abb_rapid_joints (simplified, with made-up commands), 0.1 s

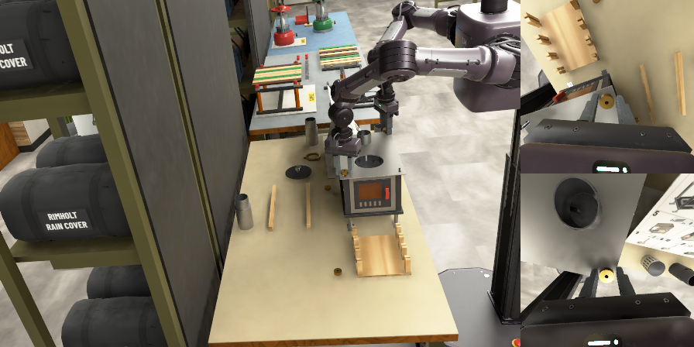R joints 90 66 -111 129 -74 -13 133, 331 -243 233, 0 0 -100, 33 -94 0, 33. L joints 104 11 -127 85 -56 16 -130, 511 57 233, 0 0 -100, 91 -42 0, 33. Torso joints 843. Base. Camera 567 1515 1061, 14 -87 -48, -99 -8 -14
T_ROB_R: MoveAbsJ [90.4,65.6,-110.7,129.5,-73.9,-12.6,132.5], v10, fine, tool0;
T_ROB_R: g_MoveTo 32.7;
T_ROB_L: MoveAbsJ [103.6,10.6,-127.3,84.8,-56.4,16.3,-130.3], v10, fine, tool0;
T_ROB_L: g_MoveTo 32.6;
Set_torso [842.8];
Set_base [0.0,0.0,0.0];

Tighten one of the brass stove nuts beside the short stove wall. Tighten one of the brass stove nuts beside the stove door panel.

T_ROB_R: MoveAbsJ [91.8,65.8,-112.0,129.9,-73.4,-12.4,103.6], v60, fine, tool0;
T_ROB_L: MoveAbsJ [100.1,13.0,-121.5,83.6,-61.9,12.9,-104.7], v300, fine, tool0;
Set_torso [841.5];
Set_base [-0.2,0.0,0.0];
